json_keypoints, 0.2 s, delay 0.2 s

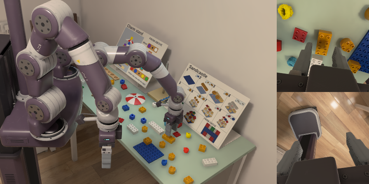R 269 -283 319, -1 0 -100, 0 -100 0, 94. L 583 123 66, 1 0 -100, -71 -70 -1, 44. Base. Camera 286 -995 1057, 8 82 -56, 100 -5 7
{"right": {"points": [270.0, -282.6, 438.5, 269.3, -225.7, 318.5, 269.4, -339.7, 318.6]}, "left": {"points": [582.3, 123.0, 185.8, 560.3, 100.7, 65.5, 606.3, 145.7, 66.0]}, "base": [0.0, 0.0, 0.000]}

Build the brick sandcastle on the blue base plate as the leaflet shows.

{"right": {"points": [270.1, -282.4, 438.5, 269.4, -225.6, 318.4, 269.5, -339.6, 318.6]}, "left": {"points": [576.6, 126.0, 149.6, 554.3, 103.9, 29.4, 600.6, 148.5, 29.8]}, "base": [-0.1, 0.0, 0.000]}
